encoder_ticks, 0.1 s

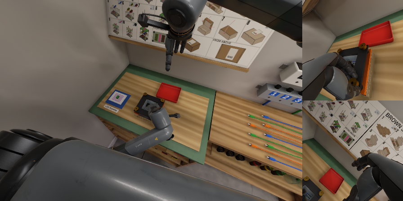R joints 95 44 -62 101 -111 94 -105, 503 48 453, 0 0 -100, 100 0 0, 96, tips 17 -13 122, 29 106 123, 6 107 125, -18 107 121. L joints -5 12 -50 113 -31 -94 78, 416 76 104, 0 -2 -100, -85 -52 1, 18, tips 17 -28 123, 25 -61 124, 6 -64 125, -14 -43 56. Torso joints 771. Base. Head 16 56. Camera 119 18 714, 54 15 -83, 28 -96 0
3134,2545,1345,3194,783,3112,850,96,17,-13,122,29,106,123,6,107,125,-18,107,121,1996,2188,1480,3339,1691,982,2931,18,17,-28,123,25,-61,124,6,-64,125,-14,-43,56,771,0,0,2048,2230,2685

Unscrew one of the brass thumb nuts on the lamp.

3135,2543,1345,3195,783,3113,851,96,17,-13,122,29,106,124,6,107,125,-18,107,121,1994,2192,1480,3343,1693,984,2926,3,17,-38,121,25,-57,123,6,-58,123,-13,-42,56,771,0,0,2048,2230,2685
